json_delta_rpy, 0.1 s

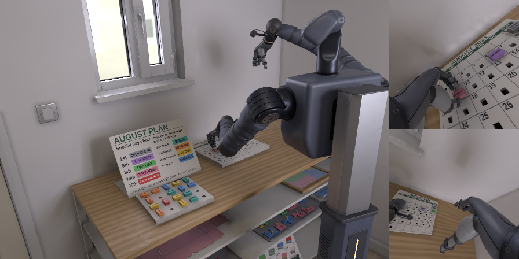R 614 -55 516, 0 0 -100, 100 0 0, 96, tips 15 -12 123, 21 106 124, 4 106 125, -13 107 122, -28 104 102. L 706 177 52, 7 2 -100, -94 -32 -7, 25, tips 14 -26 124, 24 -66 125, 6 -66 125, -10 -43 56, -22 -42 51. Base. Camera -792 725 745, 90 -26 -34, -29 -95 -6

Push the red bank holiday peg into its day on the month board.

{"left": {"position": {"x": -5.4, "y": 1.2, "z": 7.9}, "rotation": {"roll": 0.0, "pitch": 0.0, "yaw": 1.0}, "grip": 0.31, "index": {"index_x": 0.0, "index_y": -1.2, "index_z": -0.1}, "middle": {"middle_x": 0.0, "middle_y": -1.2, "middle_z": -0.1}, "ring": {"ring_x": 0.0, "ring_y": 0.0, "ring_z": 2.0}}}
